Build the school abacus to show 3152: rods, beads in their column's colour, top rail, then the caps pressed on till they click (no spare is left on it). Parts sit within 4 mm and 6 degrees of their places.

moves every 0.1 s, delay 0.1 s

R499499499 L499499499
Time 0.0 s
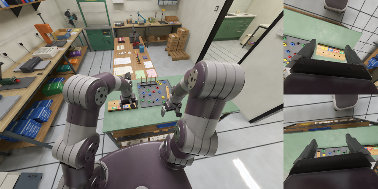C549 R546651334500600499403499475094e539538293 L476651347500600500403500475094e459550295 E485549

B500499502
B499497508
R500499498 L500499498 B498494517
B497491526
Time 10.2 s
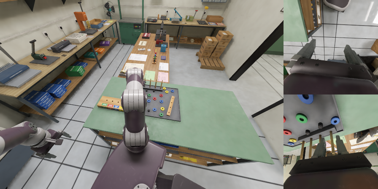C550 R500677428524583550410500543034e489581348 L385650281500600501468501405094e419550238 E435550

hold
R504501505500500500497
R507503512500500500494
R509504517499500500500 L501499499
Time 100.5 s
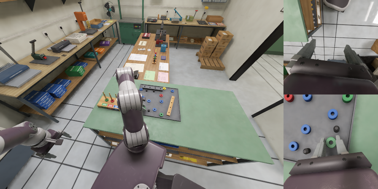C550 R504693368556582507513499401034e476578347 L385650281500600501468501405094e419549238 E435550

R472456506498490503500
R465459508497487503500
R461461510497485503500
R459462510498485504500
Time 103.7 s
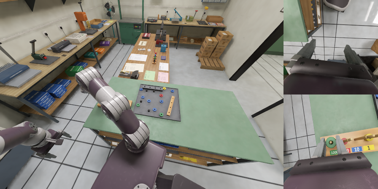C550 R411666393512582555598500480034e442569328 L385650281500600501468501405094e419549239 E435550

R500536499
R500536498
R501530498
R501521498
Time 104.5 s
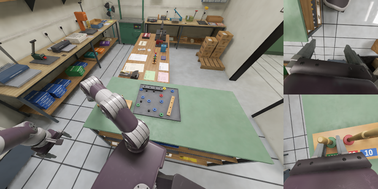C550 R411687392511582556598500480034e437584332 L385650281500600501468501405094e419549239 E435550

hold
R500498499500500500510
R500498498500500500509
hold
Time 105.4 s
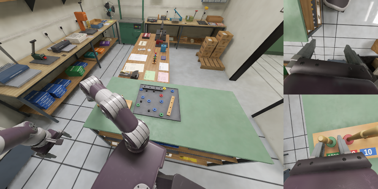C550 R411686391511582555598500480043e437583331 L385650281500600501468501405094e419549238 E435550

R506467474499503500500
R519465474498507501500
R533468477498510501503
R543470479497512501500
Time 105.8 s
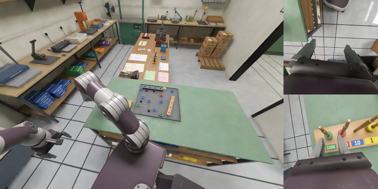C550 R414674383513583554597501476043e441570325 L385650281500600501468501405094e419549239 E435550

R546472480497513500500
R546473481497514500500
R547474482498515500504
R549477483498516500500
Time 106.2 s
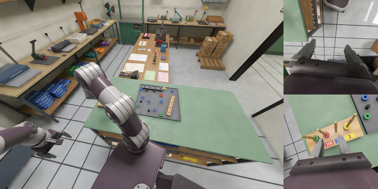C550 R432662375520585549591501459046e452557319 L385650281500600501468501405094e419549239 E435550

R552482485498516499500
R553490489498517499500
R553499493499519498500
R551511500500519498500
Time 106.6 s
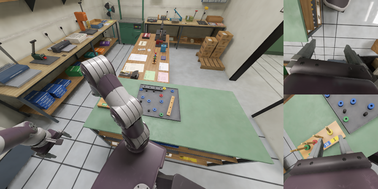C550 R452655369530586541580501440050e463548315 L385650281500600501468501405094e419549239 E435550

R548522505500519498500
R543530510501518498500
R538535513501516497500
R535538514502515497500
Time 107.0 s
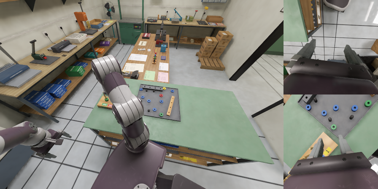C550 R472663371542585531561499421050e466553324 L385650281500600501468501405094e419549239 E435550

R533539515503514497500
R531540514503513497500
R527539512503511498500e503538532
R518533507502507499500e501531524
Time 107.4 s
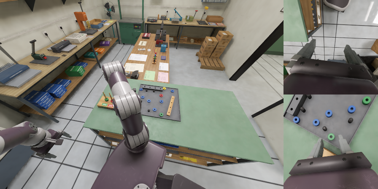C550 R485679377551583523543499410050e467567338 L385650281500600501468501405094e419549239 E435550

R509524503502503499500
R503512501
R501503499501500500500
hold
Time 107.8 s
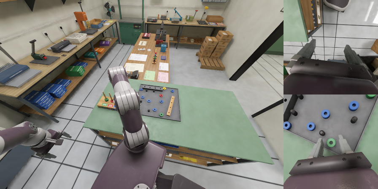C550 R490690380554581521537500407050e468577345 L385650281500600501468501405094e419549238 E435550

hold
hold
hold
R500499500
hold
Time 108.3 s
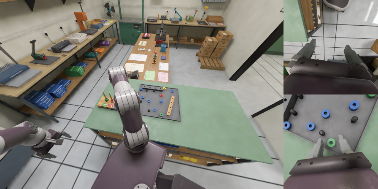C550 R490690380554582522537500407050e468577345 L385650281500600501468501405094e419549239 E435550

hold
hold
R501506500499500500497
R500513501499500501500
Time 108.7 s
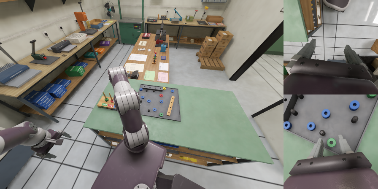C550 R490691380554582522537500407049e468578345 L385650281500600501468501405094e419549239 E435550

R500516500
R500514500
R500509498
R500503499
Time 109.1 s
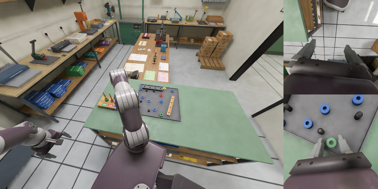C550 R490697381553582520537499407047e467583348 L385650281500600501468501405094e419549238 E435550

hold
hold
R501499499500500500460
R501499499500500500460
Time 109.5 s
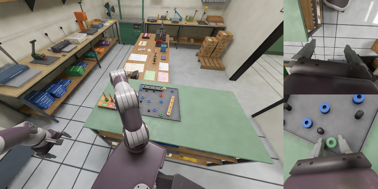C550 R490698381553582521537499407045e467584348 L385650281500600501468501405094e419549239 E435550

R500499499500500500465
hold
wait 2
R501489498
R500478498
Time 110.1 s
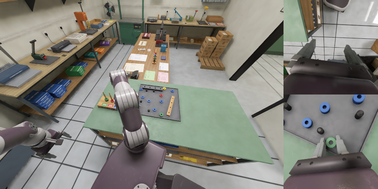C550 R490698381553582521537499407035e467584348 L385650281500600501468501405094e419549239 E435550

R496464494500498501500
R492455488499496501500
R487451483498494501500
R483453480498493501500
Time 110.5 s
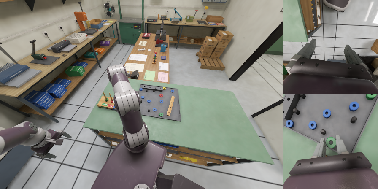C550 R488685379551583523540500409035e468571342 L385650281500600501468501405094e419549238 E435550

R477455480498490501500
R471457483498488502500
R464461489497486502500
R458466495498485502500
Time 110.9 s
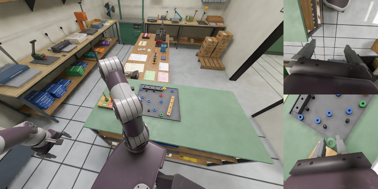C550 R479666372546584528553499415035e468555327 L385650281500600501468501405094e419549239 E435550

R453473502498483502500
R450480509499482502500
R448487515500482501500
R447493518501482501500
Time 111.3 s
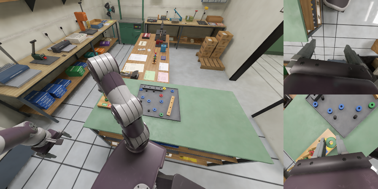C550 R460654373536586536572499430035e465548319 L385650281500600501468501405094e419549239 E435550

R447496521501481501500
R447497522502481501500
R447497522503482500500
R447497522503482499500
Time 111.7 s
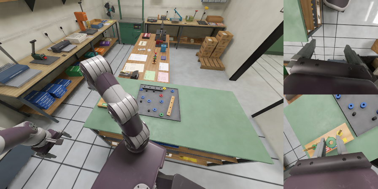C550 R438652381525586545587500451035e457552321 L385650281500600501468501405094e419549239 E435550

R448499522503483499500
R452502520504484500500
R465507514504488500500
R480511507502492500500
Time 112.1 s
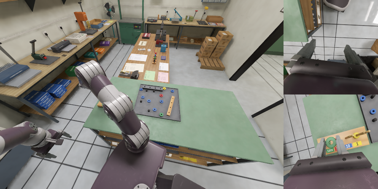C550 R417653390516584552596499473035e448559324 L385650281500600501468501405094e419549239 E435550

R492509502
hold
hold
hold
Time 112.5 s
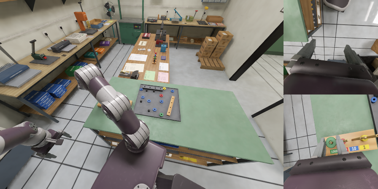C550 R411656393512583555598499480035e445563326 L385650281500600501468501405094e419549239 E435550

hold
R500502499501500500500
R500506498
R500512498
R500517499
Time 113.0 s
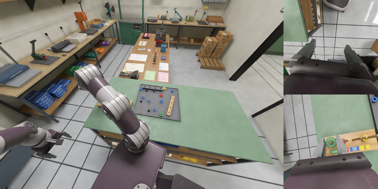C550 R411658393512583555598500480035e444564326 L385650281500600501468501405094e419549239 E435550

R500525499
R499531499
R500538499
R501540498
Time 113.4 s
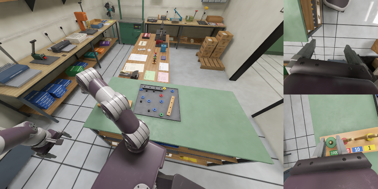C550 R411668393512583555598499479035e441571328 L385650281500600501468501405094e419549239 E435550

R501536498
R501527498
R501514498
hold
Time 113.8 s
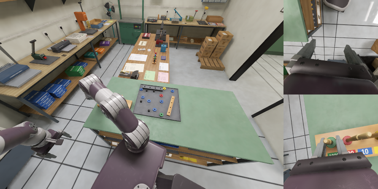C550 R411683392512583555598499479035e438581331 L385650281500600501468501405094e419549238 E435550

hold
hold
hold
hold
R500499499500500500510
